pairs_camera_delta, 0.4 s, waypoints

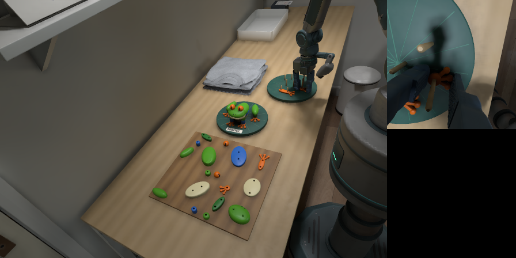R 528 -183 1139, 25 76 60, 70 29 -66, 35. Base. Camera 748, -18 -73 -66

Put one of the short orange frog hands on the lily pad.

position x=+1 y=+1 z=+0 rotation rx=+0.0 ry=+0.1 rz=+0.0 grip=+15 | base forward=+0 left=+0 turn_left=+0.0
